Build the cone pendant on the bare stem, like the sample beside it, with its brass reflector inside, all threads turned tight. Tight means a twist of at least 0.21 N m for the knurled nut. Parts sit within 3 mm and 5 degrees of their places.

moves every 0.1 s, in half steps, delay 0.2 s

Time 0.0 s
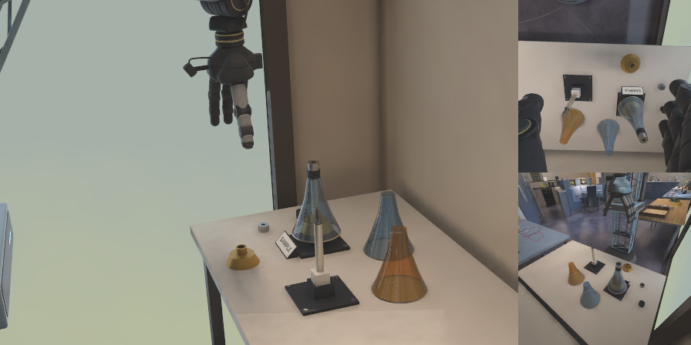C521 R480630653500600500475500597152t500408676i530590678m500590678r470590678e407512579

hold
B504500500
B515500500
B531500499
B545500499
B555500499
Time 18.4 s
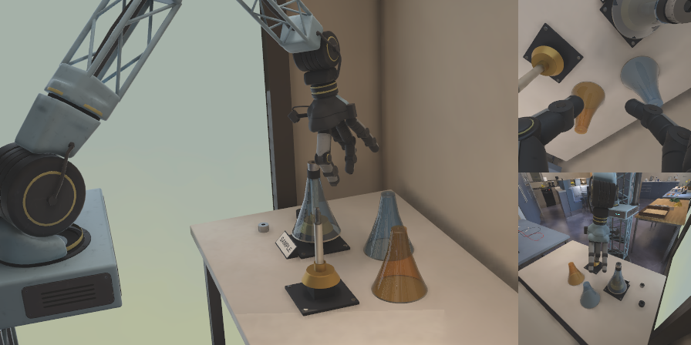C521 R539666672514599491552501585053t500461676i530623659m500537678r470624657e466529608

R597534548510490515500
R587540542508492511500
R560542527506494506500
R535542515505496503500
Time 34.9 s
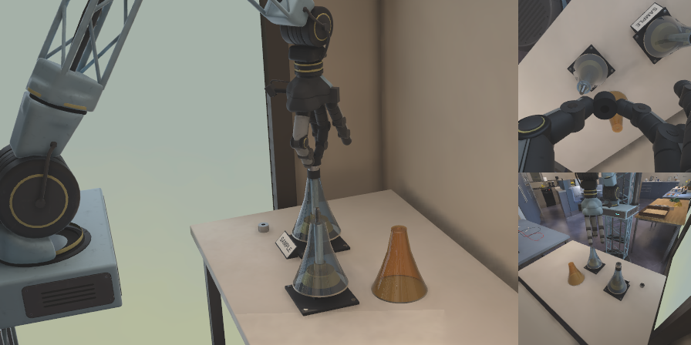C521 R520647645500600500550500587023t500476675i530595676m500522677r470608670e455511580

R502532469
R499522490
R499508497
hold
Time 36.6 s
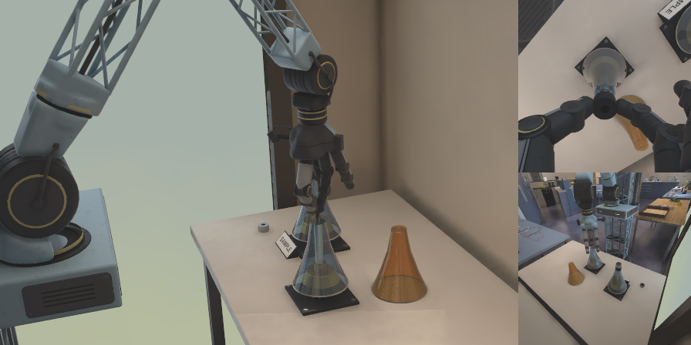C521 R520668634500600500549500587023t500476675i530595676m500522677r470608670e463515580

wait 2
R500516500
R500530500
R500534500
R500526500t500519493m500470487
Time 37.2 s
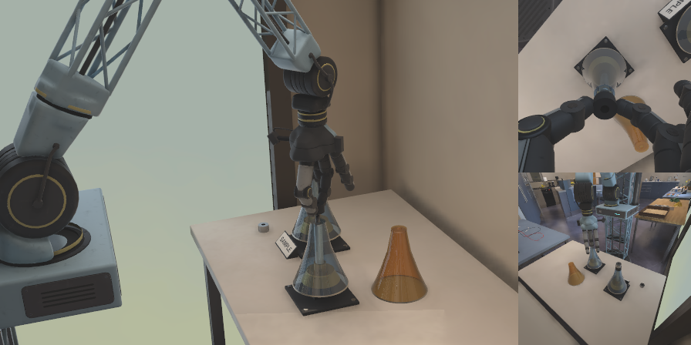C521 R520670634500600500549500587023t500476675i530595676m500522677r470608670e464515580

R499514497t500506498m500489497
Rt500499500m500500501
R500502500m500501500
R500502500
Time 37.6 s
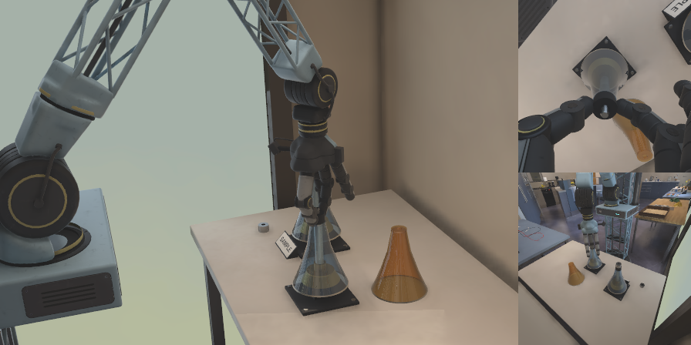C521 R520675634500600500549500587024t500475675i530595676m500523677r470608670e467518582

Rt500499500m500500499
Rt500497500m500502500
Rt500493500i500510495m500506500r500505496
Rt500492500i500519489m500508500r500509494
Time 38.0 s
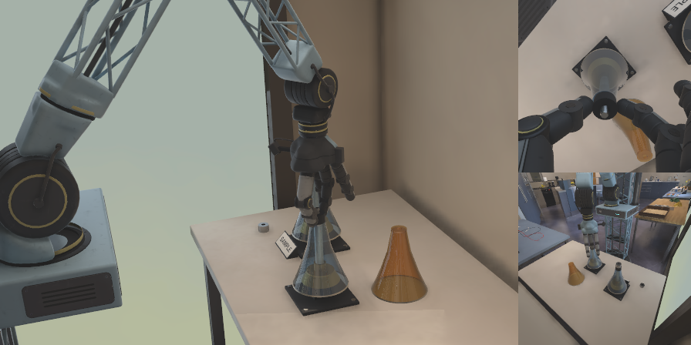C521 R520675634500600500549500587028t500473675i530595676m500525677r470608670e467518582

Rt500494500i500520488m500505500r500509493
R500496500t500497501i500519487r500511491
R499478502500498500500i500513491r500509493
R498456508500494500500i500508493r500507494
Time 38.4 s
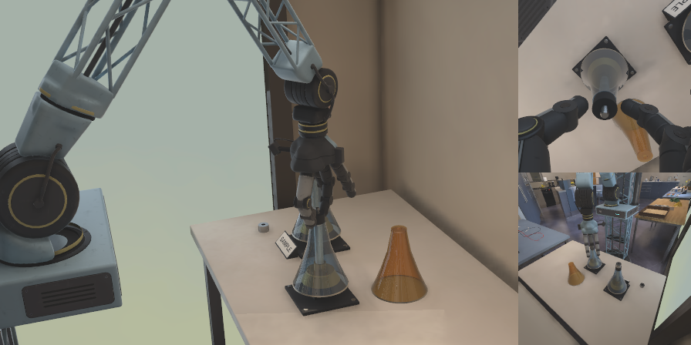C521 R520675634500600500549500587042t500466675i530613666m500532678r470616664e467518582

R490440531500484500500i500504497
R478436559500476500500i500502498
R471450585500466500500
R468466594500462500500t500499500m500501501
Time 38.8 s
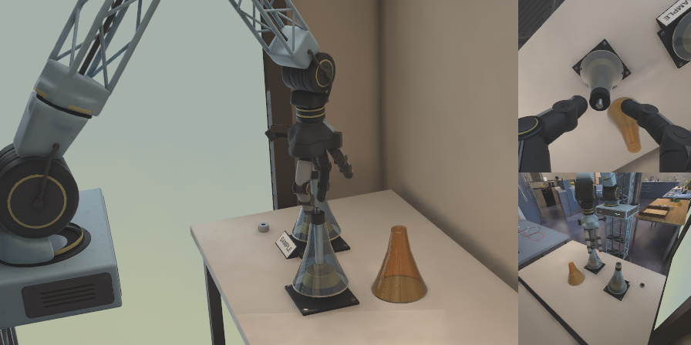C521 R518666638500600500542500591043t500466676i530624657m500532678r470624657e463515580

R468482594500460500500i500503497
R467490591500460500500i500503497m500501500
R468498585500460500500
R470504582500460500500
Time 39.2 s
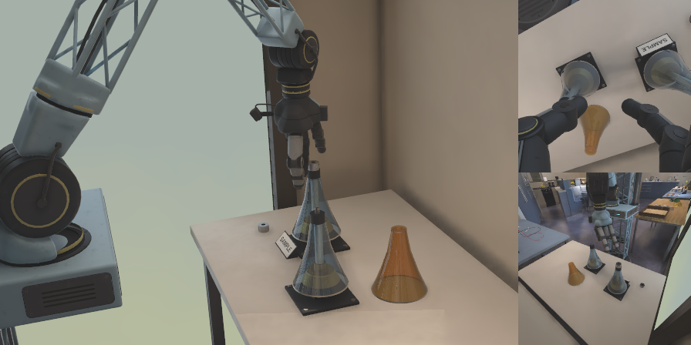C521 R512659657500600500517500599044t500465676i530621660m500533678r470624657e461515585

R474508579500460500500i500503497
R473512577502460501500
R474514575502460501500i500503497
R476518571502462501500i500503497
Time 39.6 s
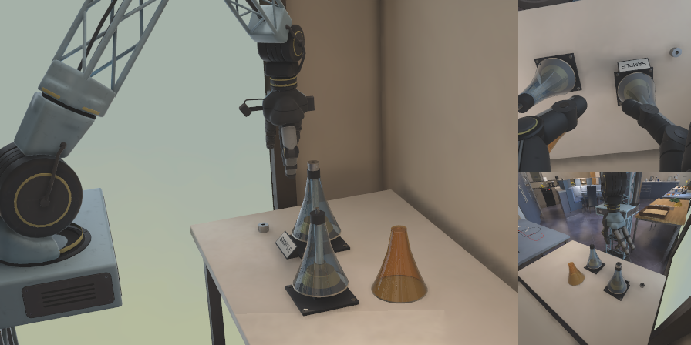C521 R506660674500600499488501599045t500465676i530619662m500533678r470624657e463520593

R474522570500462500500i500503497
R475524569500460500500i500507494
R475528569501460498500
R476532567503460499500i500508493
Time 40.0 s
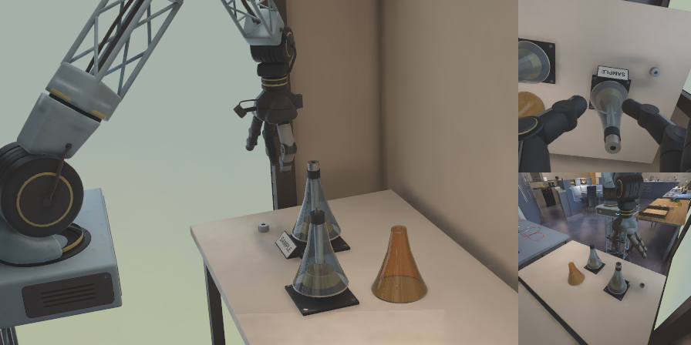C521 R501664688499600499461500592045t500465676i530617663m500533678r470624657e468526601

R474536566502460501500i500503497
R477540565500460500500
R477548565501460498500
R476554562501460498500
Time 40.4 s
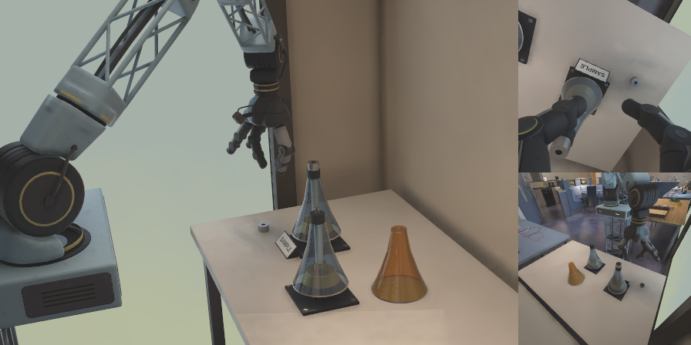C521 R496671702499600500437500577045t500465676i530625657m500533678r470624657e472535610

R479562557503460499500
R480570555502460501500
R480584551502460501500e522576547
R483594546501462498500e520580546
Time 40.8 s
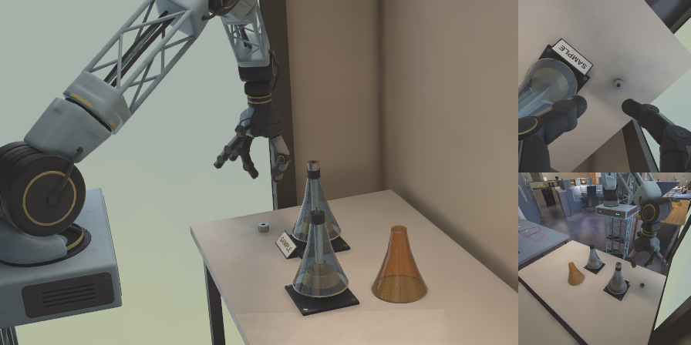C521 R492682715500600500417500556045t500465676i530625657m500533678r470624657e475547620

R490596531501466498500
R492590518503472499500
R495574509503482499500
R498556503503490499500
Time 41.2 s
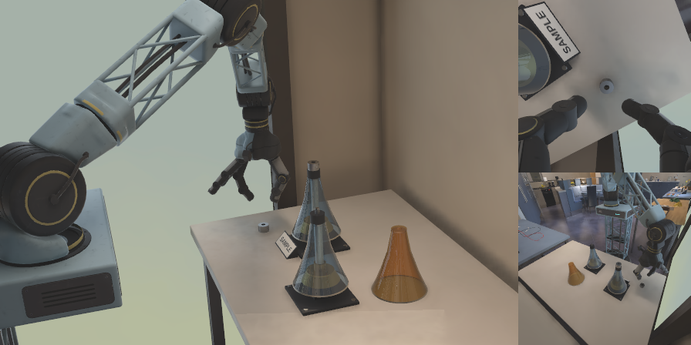C521 R489701723500600499406500533045t500465676i530625657m500533678r470624657e479563630

R500528500
R501510498
R501498498
hold
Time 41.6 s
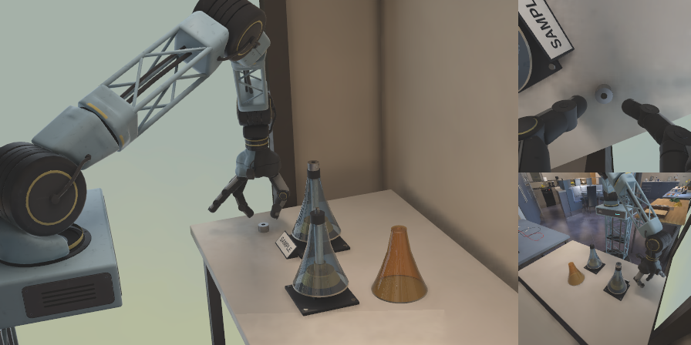C521 R489711724500600500404500527045t500465676i530625657m500533678r470624657e481571633

R501502498
R502518501
R500536504t500502500m500499500
R500546504t500506500m500495500
R499540502t500509500m500492500
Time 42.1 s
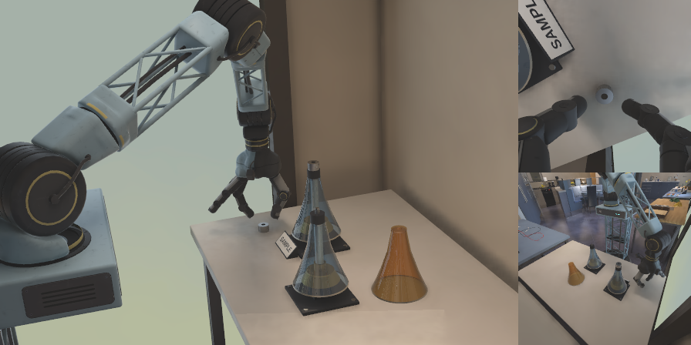C521 R489712724500600501404500527045t500465676i530625657m500533678r470624657e481572634

R500524500t500511500m500489500
Rt500504500m500497500
R500502500t500508498i500497502m500490497r500497502
Rt500517494i500493506m500476491r500493506
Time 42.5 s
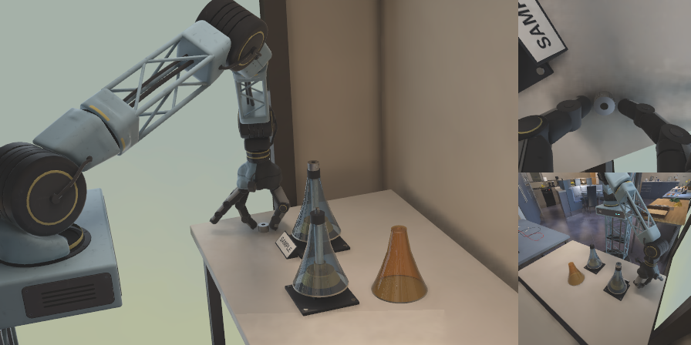C521 R489720725500600500404500527030t500472676i530625657m500526678r470624657e481577636

Rt500526489i500493506m500463482r500493506
Rt500526488i500492506m500463481r500492506
R500496500t500526488i500492506r500492506
R500490500t500525489i500492506m500463481r500492506
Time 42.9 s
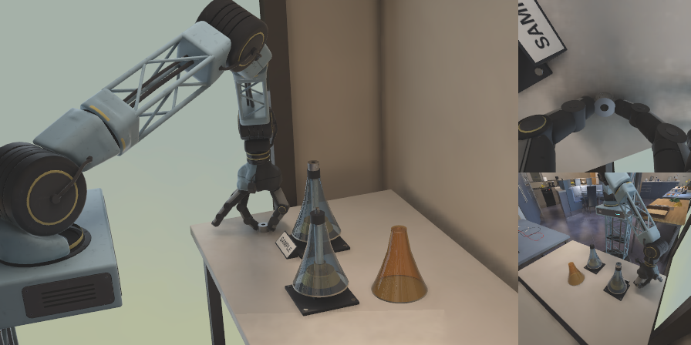C521 R489720725500600500404500527020t500477675i530619661m500520677r470619661e481578636

R500480500i500492505r500492505
R499458497500496500500i500492505r500492505
R500434496500490500500i500492505r500492505
R504410489500484500500i500492505r500492505
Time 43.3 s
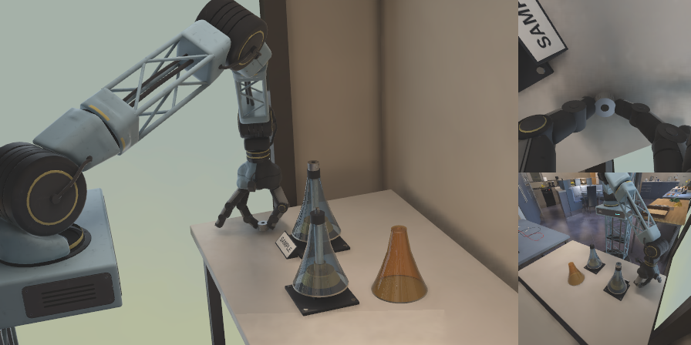C521 R489719725500600501404500527019t500478675i530610668m500520676r470610668e481576636

R508396482498480499500i500492504r500492504
R511392472497476501500
R513394464499474502500i500496502
R519398451499472502500i500496501r500497501
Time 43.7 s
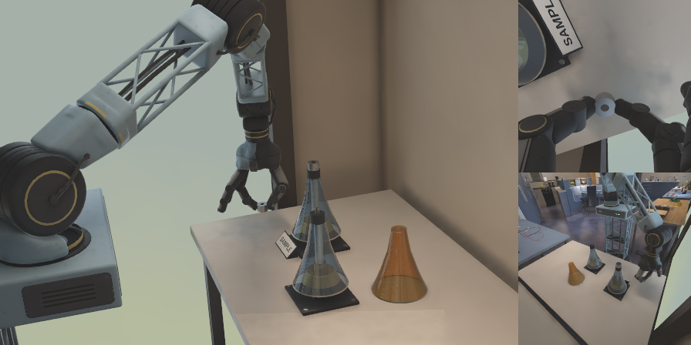C521 R490702723500600501401500517019t500478675i530600674m500520676r470600674e481565630

R522402441500470500500
R524408433499466502500e514442418
R527414428499466502500e517448413
R530424418497466501500
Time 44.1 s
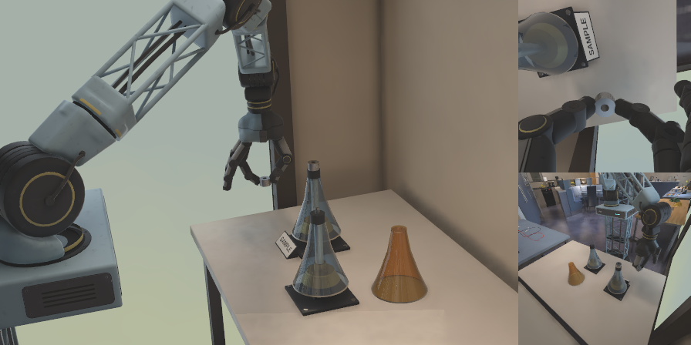C521 R493681714500600501400500497019t500478675i530594676m500520676r470595676e482551616

R530430414498464499500
R530438409499464502500
R534442407499464502500
R537450402499464502500
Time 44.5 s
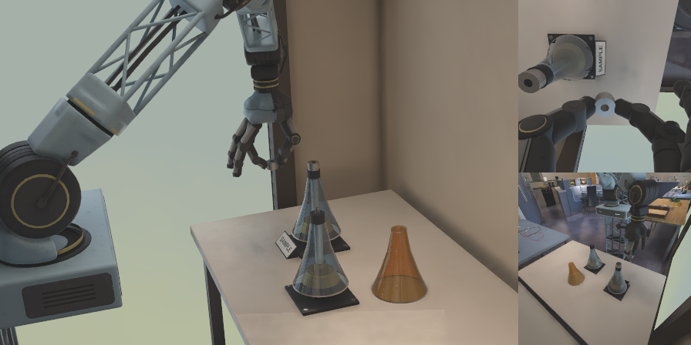C521 R498666698501600500404501473019t500478675i530594676m500520676r470595676e484540598

R534456400499464502500
R536462396499466502500
R538468395498468499500
R537474394498470499500e497480407
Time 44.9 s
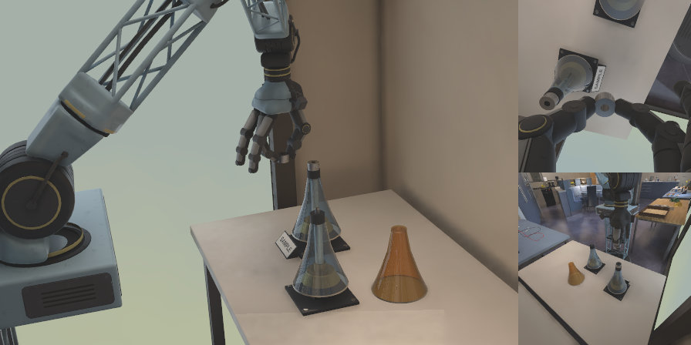C521 R505655678500600501414500449019t500478675i530594676m500520676r470595676e484532578

R537478394499470502500e497486407
R537486393499474502500e494488409
R537492394499476502500
R532500406498480499500
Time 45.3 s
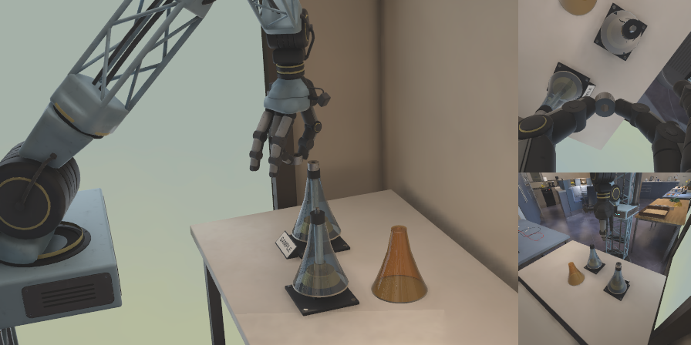C521 R512649657500600501428501431019t500478675i530594676m500520676r470595676e483527559

R529508420498486499500
R518520448499492502500
R509526473499496502500
R505520491
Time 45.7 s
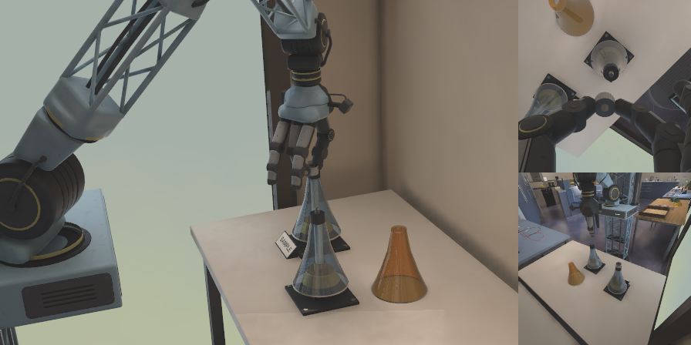C521 R519649637500600500438501421019t500478675i530594676m500520676r470595676e481525544

hold
R498500499
hold
R500502500
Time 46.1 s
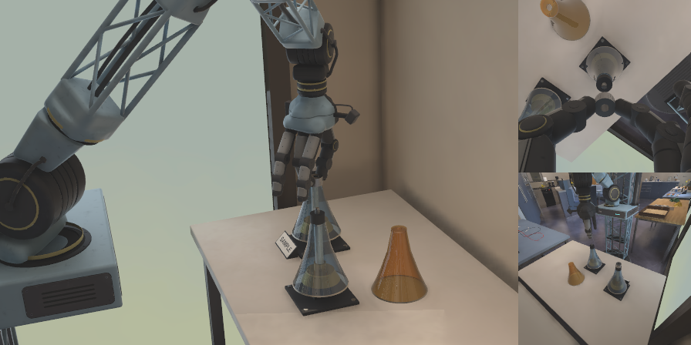C521 R520653634500600500440500420019t500478675i530594676m500520676r470595676e483526541

R499516502
R501534503
R501550503
R499556502
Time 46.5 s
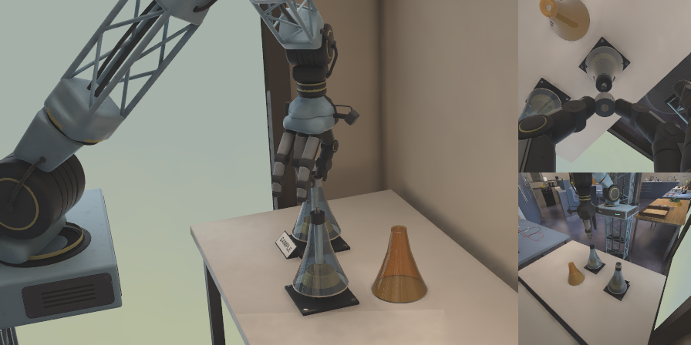C521 R520654634500600500440500420019t500478675i530594676m500520676r470595676e483527542

R498548499
R498534499
R500520500
R500514500
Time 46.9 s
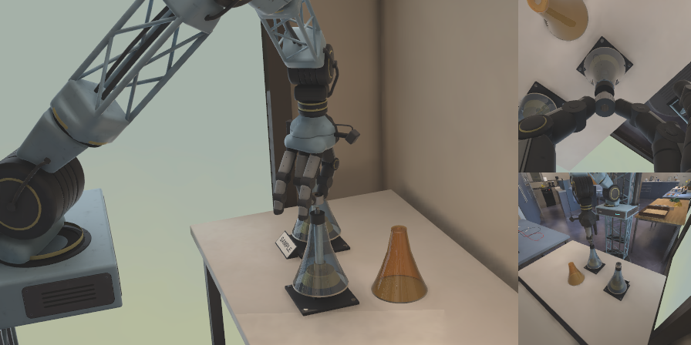C521 R520665634499600500440500420019t500478675i530594676m500520676r470595676e488531545

R500508500
hold
hold
hold
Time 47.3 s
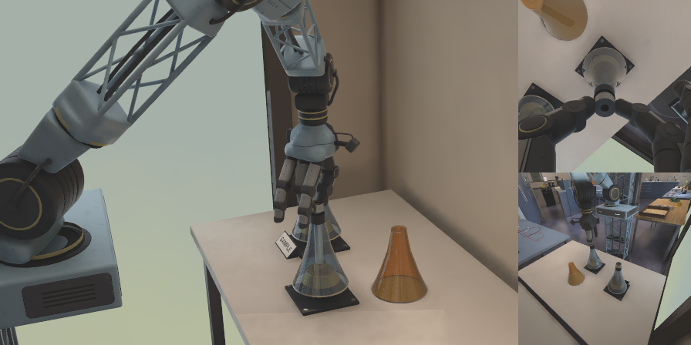C521 R520668634500600500440500420019t500478675i530594676m500520676r470595676e489533546

R500500500
R500504500500506500500
R500504500500540500500
R501502498500578500500
R499502497500598500500
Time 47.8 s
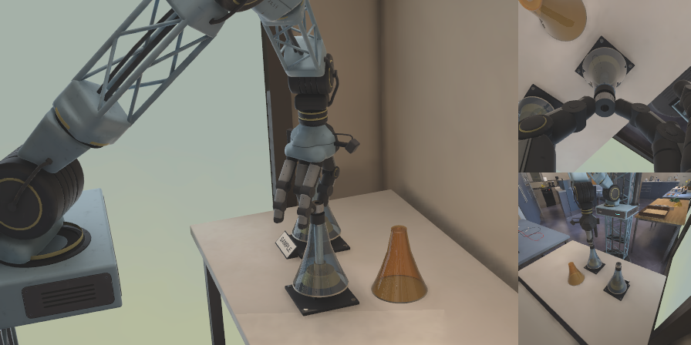C521 R520668634499600500437500423019t500478675i530594676m500520676r470595676e489533546

R499502497500604500500
R501502498500604500500
R501502498498604499500
R500502500498604499500
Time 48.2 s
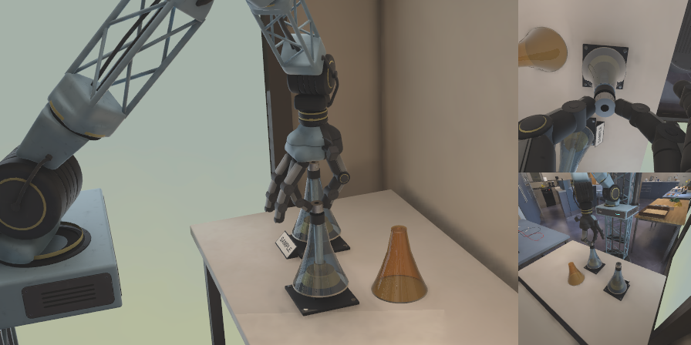C521 R520668634499600500402499480019t500478675i530594676m500520676r470595676e483527553

R499502497500604500500
R499502497500602500500
R499502497500602500500
R500502500500602500500
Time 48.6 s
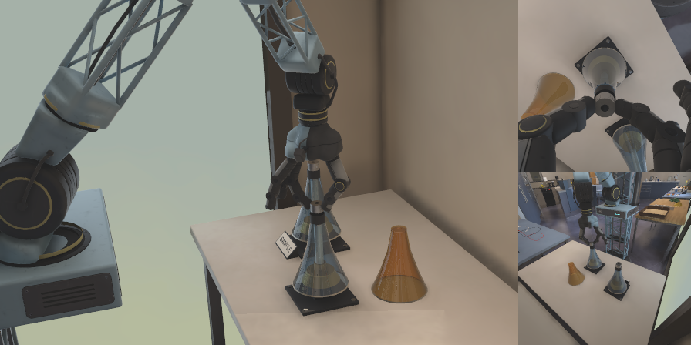C521 R520668634500600500414499551019t500478675i530594676m500520676r470595676e477521562

R498502499500604500500
R499502497498604499500
R498502499498602499500
R500502500500602500500e479494534
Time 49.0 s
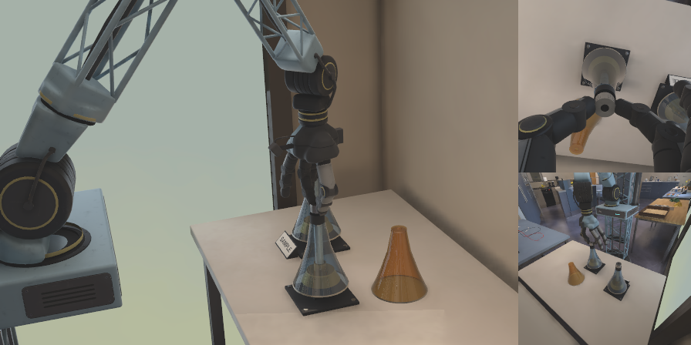C521 R520669634500600501470499595019t500478675i530594676m500520676r470595676e470518569

R501502498500602500500
R499502497500604500500
R497502501499602502500
R497502501499602502500
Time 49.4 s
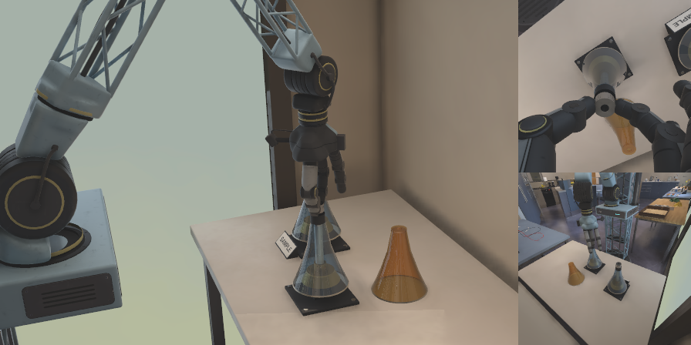C521 R520669634500600501541499591019t500478675i530594676m500520676r470595676e465516576

R501502498500602500500
R498502499500604500500
R497502501500604500500
R500502500500602500500
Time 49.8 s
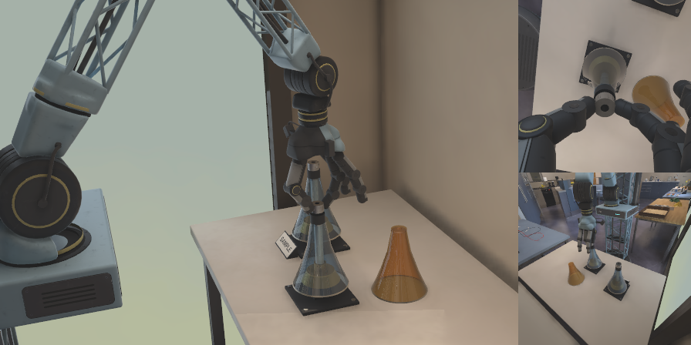C521 R520669634500600501591500541019t500478675i530594676m500520676r470595676e460515584

R500502500500602500500
R498502499499602502500
R500502500499602502500
R500502500500602500500t500522491m500466484
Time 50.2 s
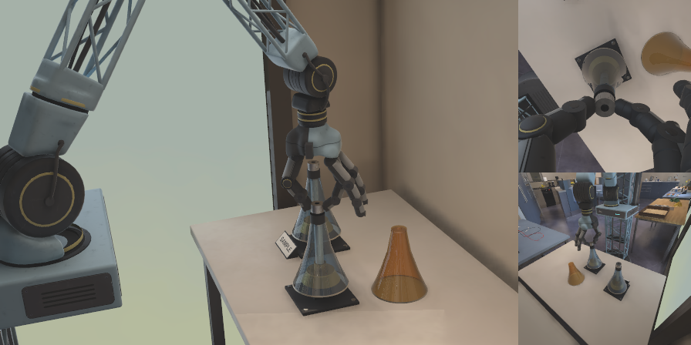C521 R520669634500600501595500469019t500478675i530594676m500520676r470595676e455514591

R500502500500602500500t500510496m500484494
R500502500500602500500t500499500m500499500
R500502500500578500500m500501500
R500502500498538499500
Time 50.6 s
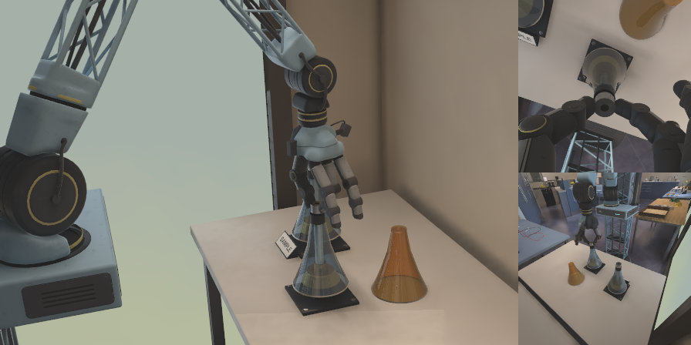C521 R520669634500600501550501414020t500477675i530594676m500521677r470595676e450515598

Rt500500499
R500500500500500500500t500498500i500504498m500501500r500504498
R500500500t500494500i500509496m500506500r500508496
Rt500492501i500519490m500508501r500516491
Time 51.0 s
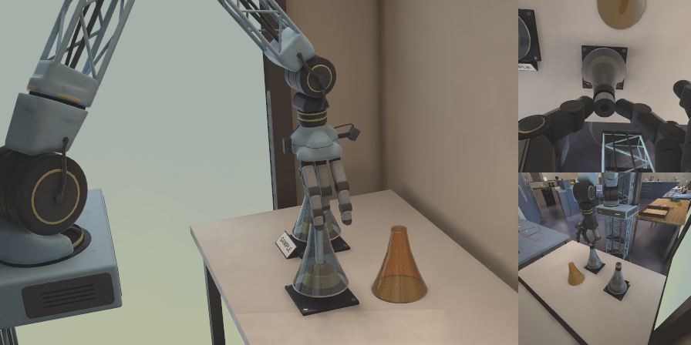C521 R520669634500600500526500404024t500475675i530594676m500523677r470595676e448515602

Ri500517491r500516490
R500500500500490500500t500497501i500518488m500503501r500516490
R498500499500454500500i500513491r500512492
R499500497500416500500i500509492r500509493
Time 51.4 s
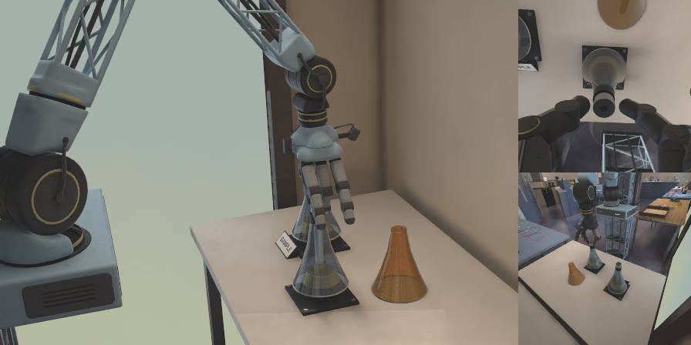C521 R520669634500600500527500404038t500468676i530612667m500530678r470611667e448515602

R501500498500398500500i500505496r500506495
R501500498500396500500i500503497r500505496
R502500501499398502500
R503498499499398502500
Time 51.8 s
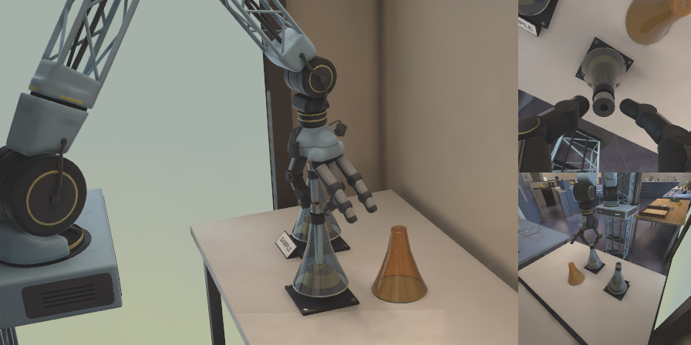C521 R520669634500600500575500433039t500468676i530624658m500530678r470622659e451515597

R503498499500398500500
R500500500500396500500
R500500500500394500500e530502459
R502500501502394501500
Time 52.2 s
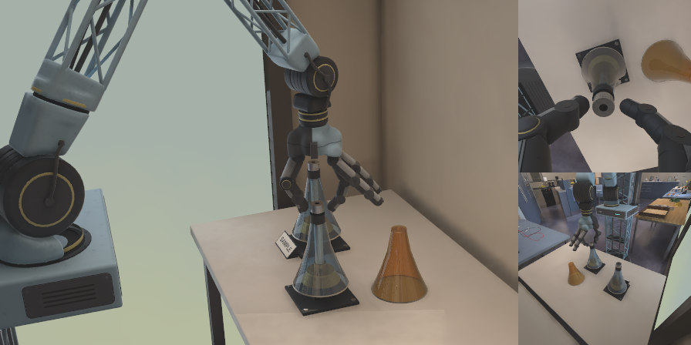C521 R520669634500600500600500500039t500468676i530624657m500530678r470625657e456515590

R500500500502394501500
R497500501500394500500
R499500502500394500500
R500500500499394502500
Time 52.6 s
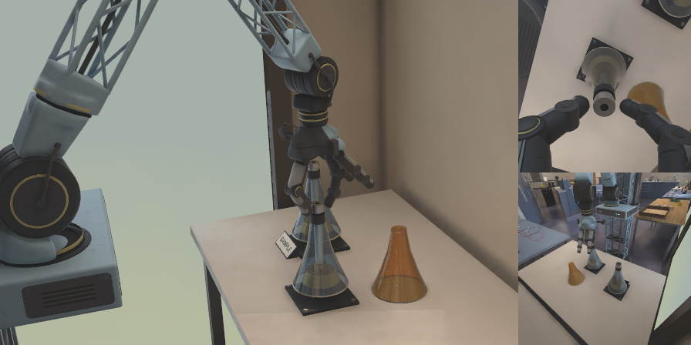C521 R520669634500600500572500569039t500468676i530624657m500530678r470625657e462515582

R500500500499394502500
R497500501500394500500
R497500501500396500500
R498500499500396500500
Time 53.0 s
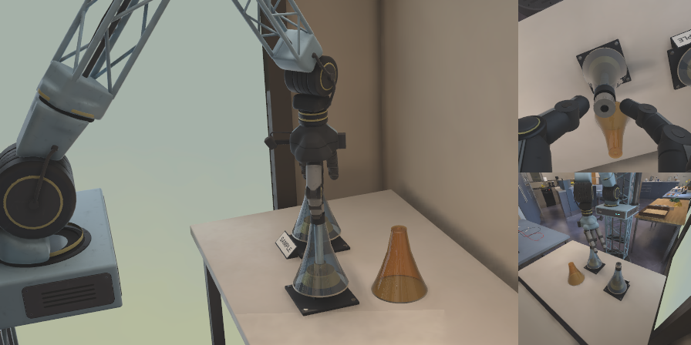C521 R520669634500600500505500600039t500468676i530624657m500530678r470625657e467517575

R500500500500394500500
R500500500500394500500
R498500499500394500500
R498500499500396500500
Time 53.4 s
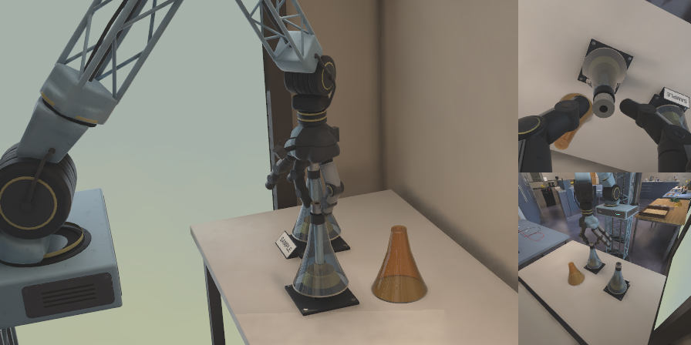C521 R520669634500600500435500576039t500468676i530625657m500530678r470625657e472519568

R498500499500398500500
R498500499499398502500
R499502497499398502500
R501502498502398501500
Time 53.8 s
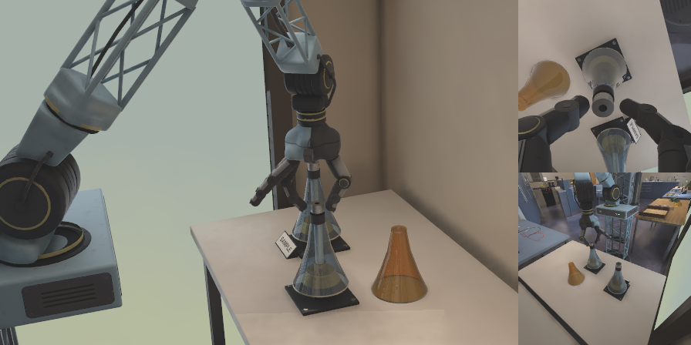C521 R519669634500600500401500513039t500468676i530625657m500530678r470625657e478522559

R501500498502400501500
R498500499500400500500t500503500m500497500e537536454
R500500500500400500500t500507500m500494500
R500500500500408500500t500510500m500491500
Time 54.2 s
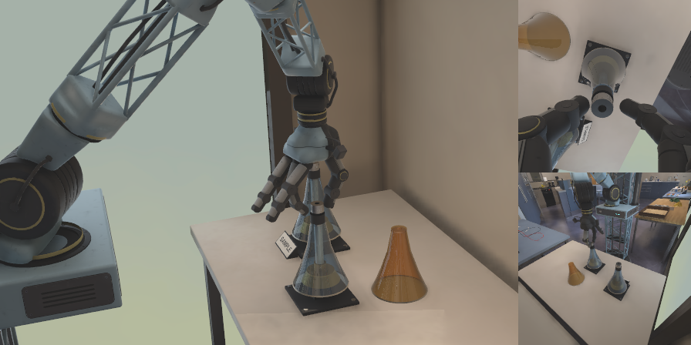C521 R519669634500600500417500444039t500468676i530625657m500530678r470625657e485528550

R501502498500442500500t500505500m500495500
R500502500500488500500t500499500m500495500
R499502502500540500500t500502499m500498499
R497500501500578500500t500513496i500497503m500483494r500498502
